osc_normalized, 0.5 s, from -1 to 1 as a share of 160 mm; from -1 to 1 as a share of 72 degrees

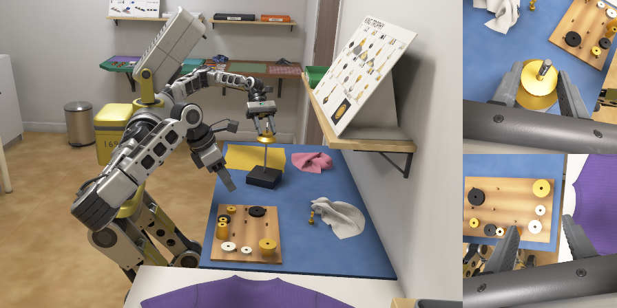R 298 -358 254, 49 10 -87, 21 -98 0, 55. L 444 129 204, 22 -73 -64, -96 -29 0, 43. Base. Camera 284 -1310 751, 2 91 -41, 100 -1 2

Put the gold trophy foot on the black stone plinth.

[0.000, 0.000, 0.000, 0.000, 0.000, 0.000, 0.00, 0.005, 0.004, -0.083, 0.000, 0.000, 0.000, 0.33, 0.000, 0.000, 0.000]
